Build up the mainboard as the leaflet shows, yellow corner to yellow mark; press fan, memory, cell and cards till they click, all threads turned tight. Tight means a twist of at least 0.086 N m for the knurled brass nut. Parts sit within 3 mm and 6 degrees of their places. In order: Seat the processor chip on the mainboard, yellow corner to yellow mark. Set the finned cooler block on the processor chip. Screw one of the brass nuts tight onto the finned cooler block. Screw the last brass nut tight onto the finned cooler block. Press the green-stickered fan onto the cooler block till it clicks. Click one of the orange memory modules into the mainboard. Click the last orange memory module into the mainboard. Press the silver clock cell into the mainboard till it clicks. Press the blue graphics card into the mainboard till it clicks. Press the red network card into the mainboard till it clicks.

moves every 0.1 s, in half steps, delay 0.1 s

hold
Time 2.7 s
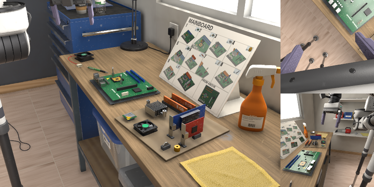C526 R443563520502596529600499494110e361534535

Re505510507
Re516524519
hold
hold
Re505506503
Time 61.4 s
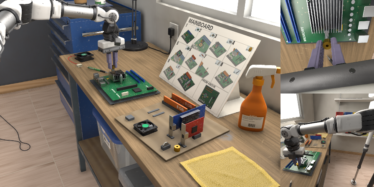C526 R469624572501600501415502447017e392551525

R500500500500620500500e496510501
R500500500500620500500
R500500500500620500500e498506500
R500500500500620500500
R500500500500622500500
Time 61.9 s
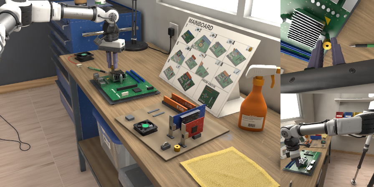C526 R469624572501600501412500547017e392554525

R500500500500622500500e500510502
R500500500500620500500
R500500500500620500500e500502500
R500500500500622500500
R500500500500622500500
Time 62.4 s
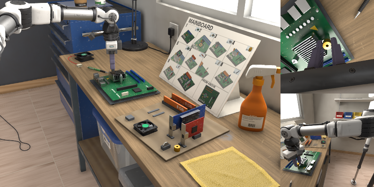C526 R469624572501600501499499600017e391557526

R500500500500620500500e498508500
R500500500500612500500
R500500500500602500500e500502500
R500500500500588500500
R500500500500578500500
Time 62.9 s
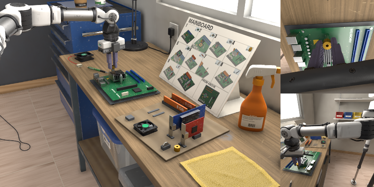C526 R469624572501600501585499553017e391559526

R500500500500568500500e500500500
R500500500500558500500
R500500500500548500500
R500500500500540500500
R500500500500528500500
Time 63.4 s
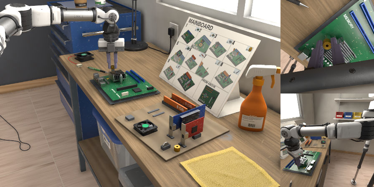C526 R469624572501600501600499499017e391559526

R500500500500516500500
R500500500500510500500
R500500500500508500500
R500500500500508500500
R500500500500508500500
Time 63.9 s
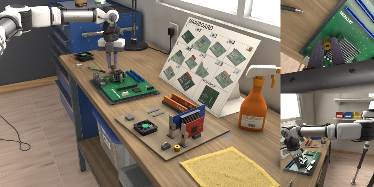C526 R469624572501600502599499483017e391560526

R500500500500506500500
hold
hold
R500500500500502500510
R500500500500502500509
hold
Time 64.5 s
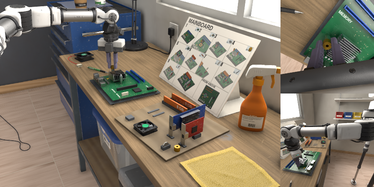C526 R469624572501600502598499479017e391560526

hold
hold
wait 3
R497484496502492500500
R496468489502486502500e489476498
R499460472503480504500e487468496
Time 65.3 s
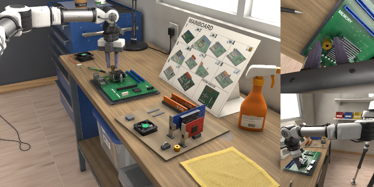C526 R469624572501600502598500480026e390560526

R506466454503474504500e485468495
R514472432502468502500e487472496
R519476417502466502500e491470496
R527484402500462502500e497478496
R531490393500460502500e510482498
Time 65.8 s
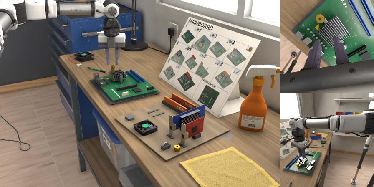C526 R471615558499600504600501504026e387552525

R534496388500460502500e518484499
R535498390500460500500e522482498
R535500390498460500500e528488499
R537504390498458500500e536492499
R539506389498458500500e545496500
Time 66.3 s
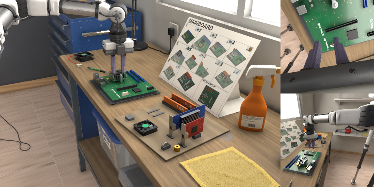C526 R479614530497600504592502539026e391547524

R539508391500460498500e548494497
R539510391500460498500e554496496
R539512391500460498500e560494493
R541512391498458498500e569494489
R541512393498458498500
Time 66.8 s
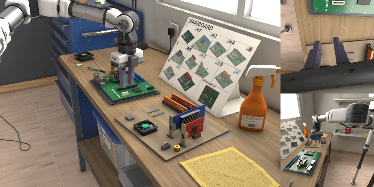C526 R490617502497600502573501569026e404546523

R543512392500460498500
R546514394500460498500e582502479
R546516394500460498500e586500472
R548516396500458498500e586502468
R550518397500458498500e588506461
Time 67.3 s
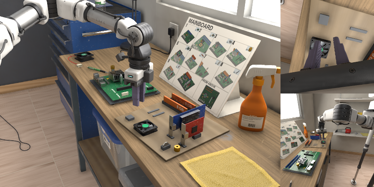C526 R501620474498600500543501590026e425545519

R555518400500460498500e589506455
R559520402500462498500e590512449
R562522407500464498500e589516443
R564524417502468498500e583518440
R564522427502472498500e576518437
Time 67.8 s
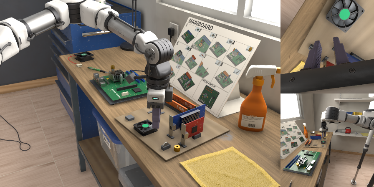C526 R515625448500600499510501600026e448548506

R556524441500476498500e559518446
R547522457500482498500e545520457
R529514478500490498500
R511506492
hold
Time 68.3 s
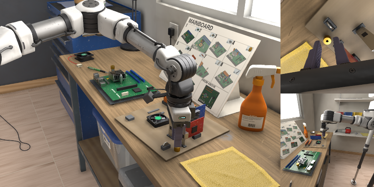C526 R528630434501600500491500600026e462553494

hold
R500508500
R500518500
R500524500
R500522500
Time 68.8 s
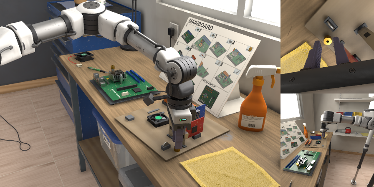C526 R529632434502600500491501600026e462554494

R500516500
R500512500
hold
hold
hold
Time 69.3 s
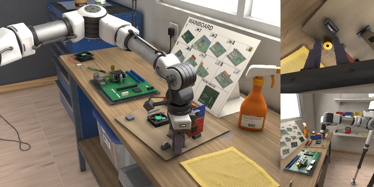C526 R529636434502600499491501600026e463556494

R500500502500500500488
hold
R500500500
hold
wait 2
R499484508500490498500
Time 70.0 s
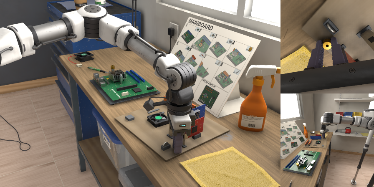C526 R529636434502600500491501600017e463556494

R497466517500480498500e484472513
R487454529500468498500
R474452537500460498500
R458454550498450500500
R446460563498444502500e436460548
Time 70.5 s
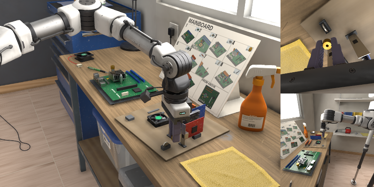C526 R526628440503600500471501596017e458550498

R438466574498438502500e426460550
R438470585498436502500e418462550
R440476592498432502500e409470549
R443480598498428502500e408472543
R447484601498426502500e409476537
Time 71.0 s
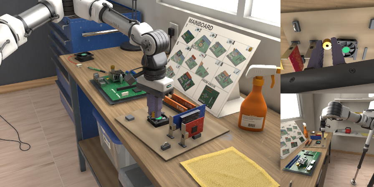C526 R511620459503600499425502566017e438541511

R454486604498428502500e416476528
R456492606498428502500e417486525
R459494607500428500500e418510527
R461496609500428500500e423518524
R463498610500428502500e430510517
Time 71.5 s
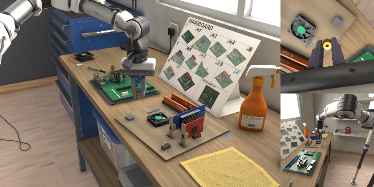C526 R499617486502600499400503507017e415537519

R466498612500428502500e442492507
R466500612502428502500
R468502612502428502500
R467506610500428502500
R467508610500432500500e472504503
